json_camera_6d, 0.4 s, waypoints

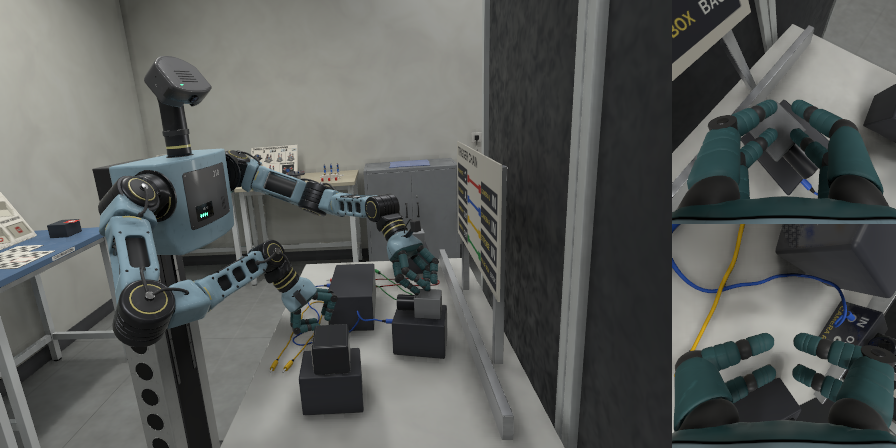R -27 242 1074, 61 75 26, 76 -64 10, 16, tips 19 -16 109, 19 16 109, -19 16 109, -19 -16 109. L 204 139 1027, 40 81 -42, -88 20 -44, 14, tips 19 15 131, 19 -15 131, -19 -15 132, -19 15 131. Base. Camera 1434, -8 -96 -26
{"right": {"position": [-0.027, 0.242, 1.074], "rotation": [-0.236, -0.137, 0.962, 0.760, -0.643, 0.095], "gripper": 0.016, "thumb": [0.019, -0.016, 0.109], "index": [0.019, 0.016, 0.109], "middle": [-0.019, 0.016, 0.109], "ring": [-0.019, -0.016, 0.109]}, "left": {"position": [0.204, 0.139, 1.027], "rotation": [0.277, -0.546, -0.791, -0.875, 0.197, -0.442], "gripper": 0.014, "thumb": [0.019, 0.015, 0.131], "index": [0.019, -0.015, 0.131], "middle": [-0.019, -0.015, 0.132], "ring": [-0.019, 0.015, 0.131]}, "base": [0.000, 0.000, 0.000]}

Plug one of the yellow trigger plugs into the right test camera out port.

{"right": {"position": [-0.076, 0.267, 1.056], "rotation": [0.163, -0.297, 0.941, 0.960, -0.171, -0.221], "gripper": 0.016, "thumb": [0.019, -0.016, 0.109], "index": [0.019, 0.017, 0.109], "middle": [-0.019, 0.017, 0.109], "ring": [-0.019, -0.017, 0.109]}, "left": {"position": [0.206, 0.146, 1.029], "rotation": [0.279, -0.542, -0.793, -0.874, 0.198, -0.443], "gripper": 0.014, "thumb": [0.019, 0.015, 0.132], "index": [0.019, -0.015, 0.131], "middle": [-0.019, -0.014, 0.132], "ring": [-0.019, 0.015, 0.132]}, "base": [0.000, 0.000, 0.000]}
